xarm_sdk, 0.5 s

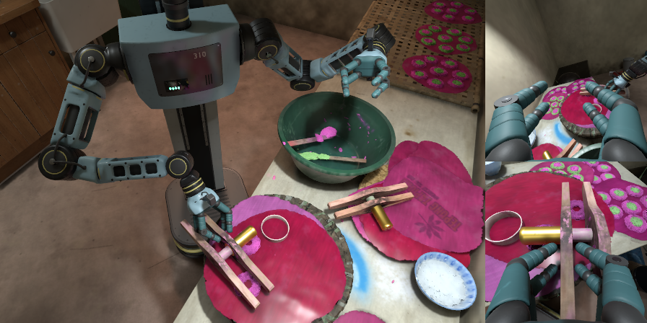R 490 -17 127, 66 29 -69, 43 -90 3, 25, tips 19 -20 131, 19 21 131, -19 21 131, -19 -21 131. L 359 400 434, 74 -67 -7, -66 -69 -30, 53, tips 19 35 131, 19 -34 131, -19 -34 131, -19 35 131. Camera 879 -62 917, -60 18 -78, 29 96 -1
right.set_servo_cartesian([490.1, -16.7, 127.2, 177.3, -46.1, 27.4])
right.set_gripper_position(193)
right.move_thumb(18.6, -20.1, 130.9)
right.move_index(18.6, 21.4, 131.1)
right.move_middle(-18.6, 21.4, 131.1)
right.move_ring(-18.6, -21.4, 131.1)
left.set_servo_cartesian([358.7, 399.5, 433.7, -103.4, -72.3, -119.6])
left.set_gripper_position(406)
left.move_thumb(18.6, 35.2, 130.9)
left.move_index(18.6, -34.4, 131.3)
left.move_middle(-18.6, -34.4, 131.3)
left.move_ring(-18.6, 34.9, 131.2)

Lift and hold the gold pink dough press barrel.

right.set_servo_cartesian([492.3, -15.4, 124.3, 177.3, -46.1, 27.5])
right.set_gripper_position(78)
right.move_thumb(18.6, -13.7, 131.0)
right.move_index(18.6, 14.9, 130.7)
right.move_middle(-18.6, 17.1, 131.2)
right.move_ring(-18.6, -12.1, 131.1)
left.set_servo_cartesian([368.4, 389.8, 428.0, -109.4, -69.3, -115.5])
left.move_thumb(18.6, 34.6, 131.3)
left.move_index(18.6, -35.4, 130.5)
left.move_middle(-18.6, -35.4, 130.5)
left.move_ring(-18.6, 35.4, 130.5)
